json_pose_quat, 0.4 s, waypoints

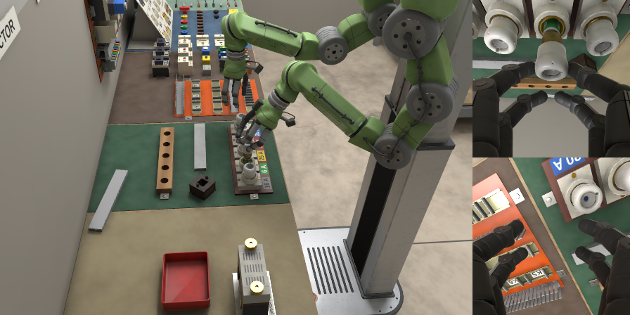R 430 -198 113, 0 0 -100, 39 92 0, 60, tips 19 -38 147, 18 38 147, -18 38 147, -18 -38 147. L 425 54 124, 56 0 -83, 0 100 0, 32, tips 18 24 147, 18 -24 147, -18 -12 143, -18 12 143. Base. Camera 549 1083 927, -8 -76 -64, -100 8 2
{"right": {"position": [0.430, -0.198, 0.113], "rotation": [0.002, -0.200, -0.980, 0.002], "gripper": 0.060, "thumb": [0.019, -0.038, 0.147], "index": [0.018, 0.038, 0.147], "middle": [-0.018, 0.038, 0.147], "ring": [-0.018, -0.038, 0.147]}, "left": {"position": [0.425, 0.054, 0.124], "rotation": [0.294, 0.001, 0.956, 0.000], "gripper": 0.032, "thumb": [0.018, 0.024, 0.147], "index": [0.018, -0.024, 0.147], "middle": [-0.018, -0.012, 0.143], "ring": [-0.018, 0.012, 0.143]}, "base": [0.000, 0.000, 0.000]}

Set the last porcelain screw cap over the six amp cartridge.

{"left": {"position": [0.425, 0.054, 0.101], "gripper": 0.017, "thumb": [0.018, 0.019, 0.146], "index": [0.018, -0.017, 0.145], "middle": [-0.018, -0.016, 0.145], "ring": [-0.018, 0.016, 0.145]}}
